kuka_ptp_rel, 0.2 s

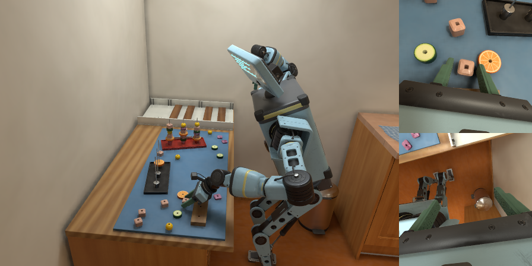R joints 88 119 -9 134 -36 115 -143, 157 -396 1195, 0 0 -100, 1 -100 0, 110. L joints 121 94 -114 126 -132 38 45, 477 428 910, 71 -9 -70, -12 -99 1, 47. Torso joints 417. Base. Camera 338 1461 1761, 8 -89 -45, -99 -10 2

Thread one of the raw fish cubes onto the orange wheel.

L: GRIP(25.3)
